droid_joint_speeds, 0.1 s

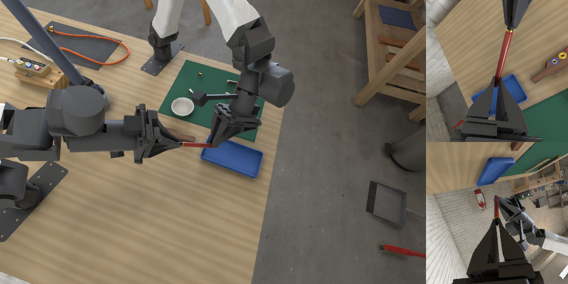R joints 39 -23 146 -15 88 6, 343 -56 145, 71 63 -31, -63 77 11, 7. L joints 24 26 89 48 59 80, 407 10 105, 3 -58 -81, -77 51 -39, 10. Camera 491 -244 585, -15 46 -87, 89 45 8

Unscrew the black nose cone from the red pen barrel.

[0.07, -0.01, 0.00, 0.08, -0.32, -1.97, 0.97, 0.00, 0.00, 0.00, 0.00, 0.00, 0.00, 0.93]
